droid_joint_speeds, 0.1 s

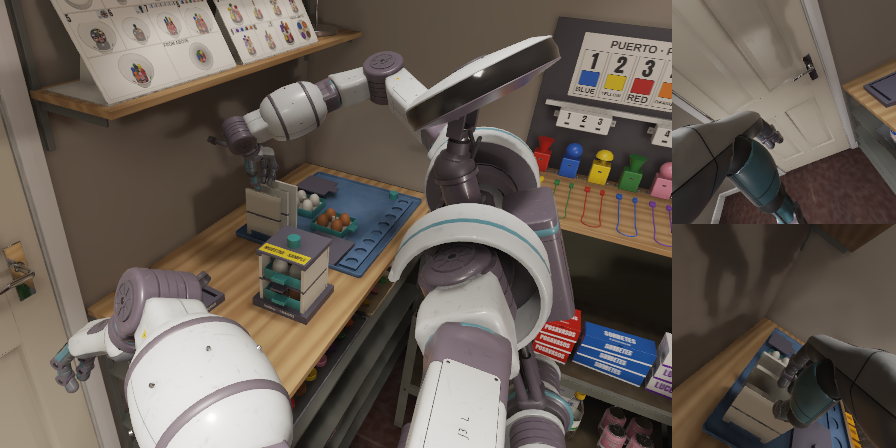R joints -44 129 52 95 73 -101 139, 719 -490 216, -1 -11 -99, -16 -98 11, 22, tips 22 37 154, 29 79 155, 6 79 155. L joints 85 94 -55 133 70 -65 45, 547 417 304, 1 0 -100, -100 -1 -1, 119, tips 22 14 152, 30 -130 154, 6 -130 154. Torso joints 473. Base. Camera 99 837 931, 23 -83 -51, -95 -29 5

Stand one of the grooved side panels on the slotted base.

[0.00, -0.02, 0.01, -0.02, 0.03, 0.01, 0.01, 0.82, 0.000, 0.000, 0.000, 0.000, 0.000, 0.000, 0.000, 0.000, 0.000, 0.00, -0.01, 0.00, 0.00, 0.00, -0.01, 0.01, 0.00, 0.000, 0.000, 0.000, 0.000, 0.000, 0.000, 0.000, 0.000, 0.000, 0.000, 0.000, 0.000, 0.00]
